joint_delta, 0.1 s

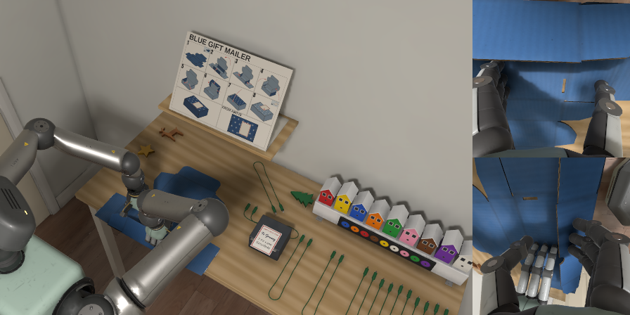R joints 107 18 -124 115 -52 -14 0, 503 -51 836, 29 11 -95, -96 -1 -29, 54, tips 0 -37 145, 23 39 147, 0 35 146, -23 34 147. L joints 95 18 -116 90 -65 5 70, 538 85 797, 1 -1 -100, 2 100 -1, 126, tips 0 77 144, 23 -74 146, 0 -74 147, -23 -74 146. Torso joints 687. Base. Camera -123 -682 2243, 57 32 -75, 52 -85 3

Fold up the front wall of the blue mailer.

R518493493547495455544498t500500500i500490499m500498500r500502500 L492492492494501497497493t500491504i500505502m500502501r500503502 T499 B500500500
